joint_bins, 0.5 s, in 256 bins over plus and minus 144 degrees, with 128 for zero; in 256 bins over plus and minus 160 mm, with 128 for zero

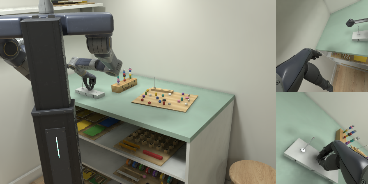R joints 13 53 -75 62 13 -87 95, 594 -128 48, 1 -1 -100, 69 -72 1, 0, tips 15 43 123, 24 52 125, 6 56 127, -10 42 57, -22 41 52. L joints -44 41 52 112 -24 -98 -24, 493 183 219, 0 0 -100, -100 0 0, 96, tips 15 12 123, 21 -106 124, 4 -106 125, -13 -107 122, -28 -104 102. Torso joints 634. Base. Camera -1185 -183 683, 92 -15 -36, -17 -99 -2

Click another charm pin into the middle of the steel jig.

127 127 128 126 128 130 128 0 128 128 128 128 128 128 128 128 128 127 129 127 128 128 128 128 128 128 128 128 128 128 255 128 128 128 128 128 128 128 128 128 128 128 128 128 128 128 128 128 128 128
